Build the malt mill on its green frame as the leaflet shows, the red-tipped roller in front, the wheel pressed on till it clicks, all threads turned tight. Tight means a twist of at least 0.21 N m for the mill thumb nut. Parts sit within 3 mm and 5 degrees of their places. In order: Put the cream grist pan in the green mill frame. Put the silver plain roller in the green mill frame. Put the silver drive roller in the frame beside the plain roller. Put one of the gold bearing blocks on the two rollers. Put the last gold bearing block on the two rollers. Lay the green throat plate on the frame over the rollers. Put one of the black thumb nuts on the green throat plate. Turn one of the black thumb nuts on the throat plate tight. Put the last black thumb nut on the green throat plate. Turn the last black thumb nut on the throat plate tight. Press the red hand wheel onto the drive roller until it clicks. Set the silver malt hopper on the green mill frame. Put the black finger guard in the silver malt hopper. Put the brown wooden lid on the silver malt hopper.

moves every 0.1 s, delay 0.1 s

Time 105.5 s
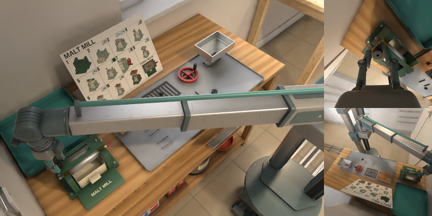C552 R410701347500600500507500600036e434646351

hold
hold
R500500500500525500464
R500500500500550500500
R500500500500570500500
R500500500500576500500
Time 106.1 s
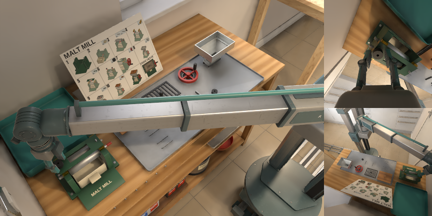C552 R410701347500600500527500596034e434646351

R500500500500578500500
R500500500500579500500
R500500500500579500500
R500500500500579500500
R500500499500579500500
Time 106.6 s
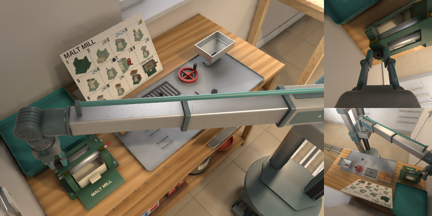C552 R410701348500600500598500519026e434646351

R499500499500579500500
R499500499500579500500
R499500500500578499500
R499500500500578500500
R499500500500579500500
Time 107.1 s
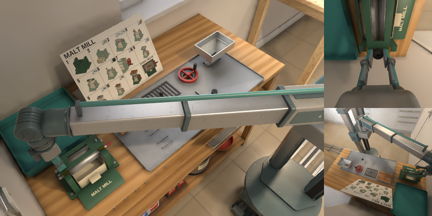C552 R410701347500600500560500420026e435647351

R499500500500579500500
R499500500500579500500
R499499500500579500500
R499499500500579500500
R499499500500579500500
